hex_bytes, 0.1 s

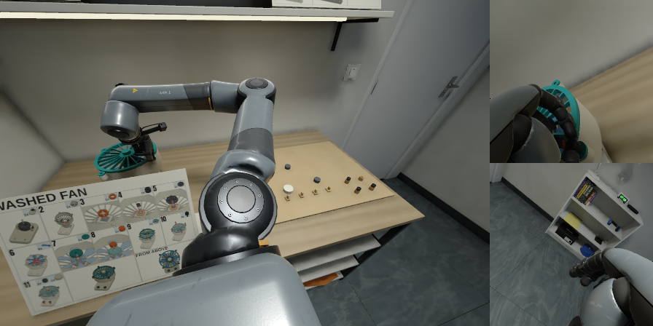R 439 285 -252, 0 100 0, 97 0 25, 96, tips 17 -13 122, 29 106 123, 6 107 125, -18 107 121. L -351 370 486, -1 100 4, 51 3 -86, 6, tips 17 -30 107, 25 -59 110, 6 -45 64, -14 -43 57. Base. Head 76 40. Camera 552, 0 64 77, 100 0 0

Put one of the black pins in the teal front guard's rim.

80080080080080080000080080080080080080080080080080080080080C7B97D4800800800E64800800800800800800800800800800800800800800800800800
